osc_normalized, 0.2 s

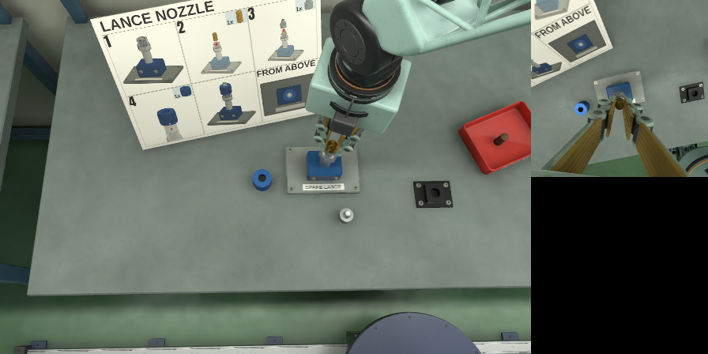R 564 338 169, 0 0 -100, -36 -93 0, 17. Camera 276 473 894, 30 -1 -96, -3 -100 0

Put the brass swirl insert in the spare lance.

[0.000, 0.000, -0.026, 0.000, 0.000, 0.000, 0.87]
